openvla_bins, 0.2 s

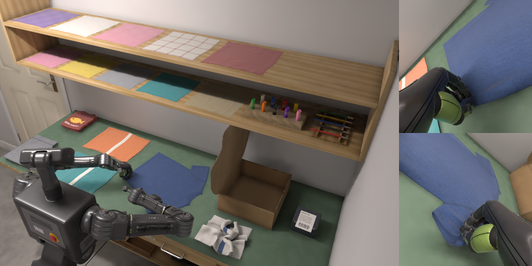R -245 407 1788, 0 82 58, 63 -45 63, 0, tips 14 52 119, 18 58 126, 3 57 124, -12 52 122, -28 54 109. L -426 264 1990, 3 80 59, -63 47 -61, 8, tips 16 -40 121, 21 -60 124, 4 -66 125, -13 -62 121, -28 -64 110. Base. Camera 1384, 0 -82 -58

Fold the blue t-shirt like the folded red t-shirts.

128 128 128 128 128 128 0 128 128 128 128 128 128 128 128 128 128 128 128 128 128 128 128 128 129 128 128 128 0 128 122 126 128 132 127 128 131 127 128 129 128 128 129 128 128 128 128
